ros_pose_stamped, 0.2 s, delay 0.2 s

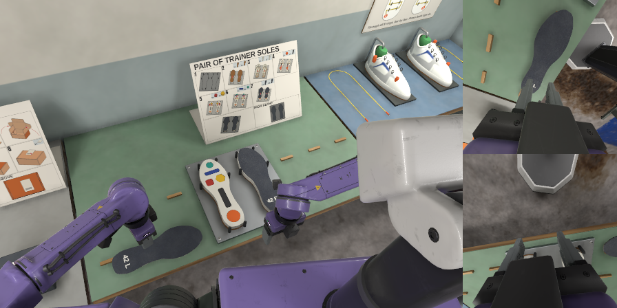R 339 -30 89, 1 0 -100, -30 95 0, 68. L 341 342 124, 0 0 -100, -84 -54 0, 30. Base. Camera -34 190 968, 60 -10 -79, -10 -99 5
right_pose: {position: {x: 0.3390, y: -0.0299, z: 0.0890}, orientation: {x: -0.151, y: 0.989, z: 0.000, w: 0.004}}
right_gripper: {position: 0.0682}
left_pose: {position: {x: 0.3411, y: 0.3425, z: 0.1238}, orientation: {x: 0.878, y: -0.478, z: 0.002, w: 0.001}}
left_gripper: {position: 0.0299}
base: {forward: 0.0000, left: 0.0000, turn_left: 0.000}

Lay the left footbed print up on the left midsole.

right_pose: {position: {x: 0.3426, y: -0.0296, z: 0.0874}, orientation: {x: -0.151, y: 0.989, z: 0.000, w: 0.002}}
left_pose: {position: {x: 0.3448, y: 0.3425, z: 0.1223}, orientation: {x: 0.878, y: -0.478, z: 0.000, w: 0.002}}
base: {forward: -0.0086, left: 0.0000, turn_left: 0.001}
